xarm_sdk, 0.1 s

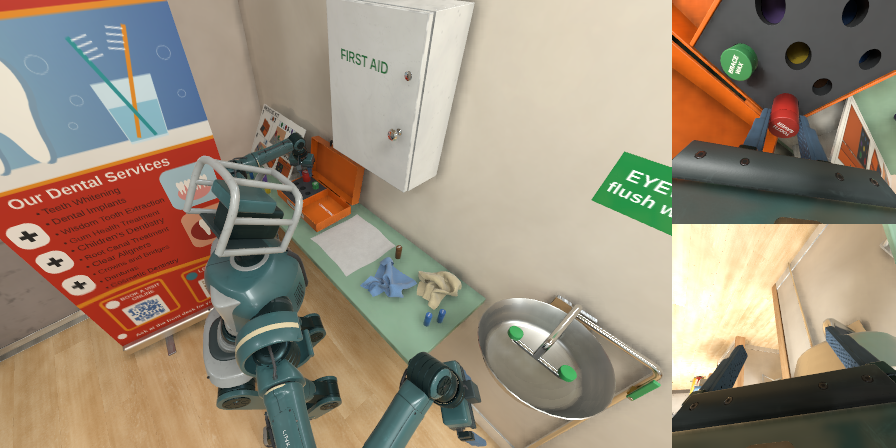R 430 -450 181, 54 -20 -82, 35 94 0, 110. L 305 690 82, 14 22 -97, -86 51 -1, 37. Base. Camera 117 -575 935, 18 70 -69, 96 -28 -4
right.set_servo_cartesian([429.6, -450.2, 180.5, 179.7, 34.9, 159.5])
right.set_gripper_position(850)
left.set_servo_cartesian([305.2, 690.0, 81.6, -179.4, 15.0, -120.4])
left.set_gripper_position(284)
base.move(0.0, 0.0, 0.0)

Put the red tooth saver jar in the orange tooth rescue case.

left.set_servo_cartesian([305.2, 690.0, 77.6, -179.4, 15.0, -120.4])
left.set_gripper_position(250)
base.move(-0.2, 0.0, 0.0)
